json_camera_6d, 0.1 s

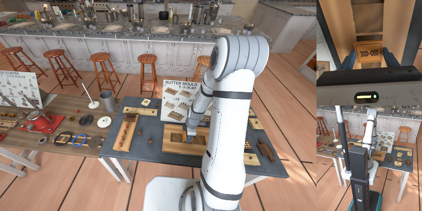R 186 189 799, -1 68 73, -9 73 -68, 67. Base. Camera 1563, 0 -69 -72
{"arm": {"position": [0.186, 0.189, 0.799], "rotation": [0.996, 0.069, -0.053, -0.087, 0.725, -0.683], "gripper": 0.067}, "base": [0.000, 0.000, 0.000]}

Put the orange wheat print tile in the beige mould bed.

{"arm": {"position": [0.193, 0.196, 0.802], "rotation": [0.993, 0.089, -0.076, -0.117, 0.719, -0.685], "gripper": 0.057}, "base": [0.000, 0.000, 0.000]}
